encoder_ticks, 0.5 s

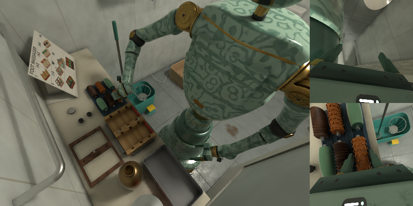R joints 31 54 -68 94 59 -103 -5, 354 -441 794, 3 -54 -84, -100 6 -7, 47. L joints -21 19 -27 69 125 -25 -153, 175 135 635, 46 -61 -64, 89 29 36, 110. Torso joints 414. Base. Camera 602 141 1606, -41 -39 -83, -75 66 6
2405,2662,1277,3113,2720,878,1994,47,1804,2265,1743,2837,3471,1765,309,110,414,0,0,2048

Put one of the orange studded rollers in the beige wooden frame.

2408,2671,1282,3131,2735,860,2001,28,1804,2265,1744,2837,3471,1765,309,110,414,0,0,2048
